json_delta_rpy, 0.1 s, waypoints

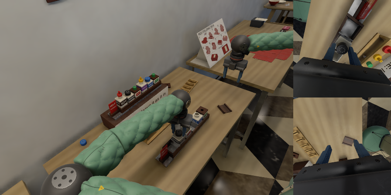R 644 -360 182, 0 0 -100, -98 -18 0, 70. L 606 105 104, 0 0 -100, 89 46 0, 40. Camera 216 522 807, 64 -42 -64, -60 -79 -9

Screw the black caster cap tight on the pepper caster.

{"right": {"position": {"x": 0.3, "y": 0.3, "z": 0.5}, "rotation": {"roll": 0.0, "pitch": 0.0, "yaw": 0.1}}, "left": {"position": {"x": 0.8, "y": 0.6, "z": -0.2}, "rotation": {"roll": 0.0, "pitch": -0.4, "yaw": 33.0}}}
